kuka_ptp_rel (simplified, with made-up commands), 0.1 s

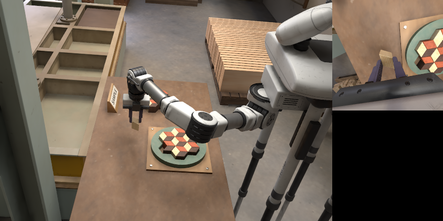R joints -45 103 86 99 77 92 31, 751 -50 127, 0 0 -100, -100 -8 0, 30. Torso joints 616. Base. Camera 683 1073 1020, -4 -80 -59, -100 -1 9

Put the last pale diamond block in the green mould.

PTP_REL {A1 -2.99, A2 -0.09, A3 -0.94, A4 3.97, A5 -0.08, A6 0.16, A7 3.09}
GRIP(0.2)
